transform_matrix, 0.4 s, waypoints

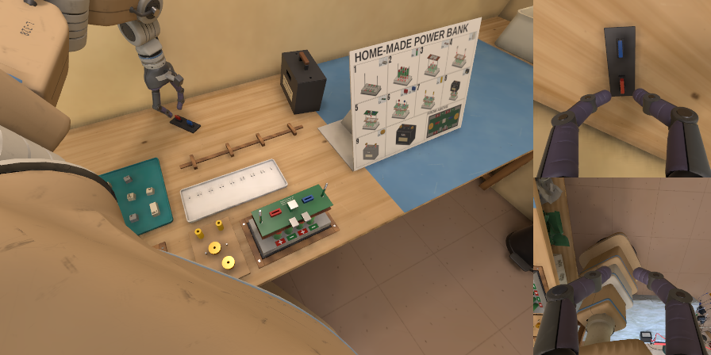R 302 -267 222, 0 0 -100, -50 -86 0, 25, tips 0 -21 146, 0 21 147. L 392 613 52, 0 0 -100, -100 -9 0, 26, tips 0 21 146, 0 -21 147. Base. Head 35 56. Camera 83 42 522, 46 32 -83, 57 -82 0
right matrix: 0.864 -0.503 0.005 0.302 -0.503 -0.864 -0.001 -0.267 0.005 -0.001 -1.000 0.222; gripper: 0.025; thumb: 0.000 -0.021 0.146; index: 0.000 0.021 0.147
left matrix: 0.090 -0.996 -0.002 0.392 -0.996 -0.090 -0.005 0.613 0.004 0.003 -1.000 0.052; gripper: 0.026; thumb: 0.000 0.021 0.146; index: 0.000 -0.021 0.147
base: 0.000 0.000 0.000
head: 0.608 0.970

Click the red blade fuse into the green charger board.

right matrix: 0.864 -0.503 0.005 0.302 -0.503 -0.864 0.000 -0.267 0.005 -0.002 -1.000 0.222
left matrix: 0.089 -0.996 -0.002 0.392 -0.996 -0.089 -0.005 0.611 0.004 0.003 -1.000 0.051; gripper: 0.023; thumb: 0.000 0.019 0.146; index: 0.000 -0.019 0.147
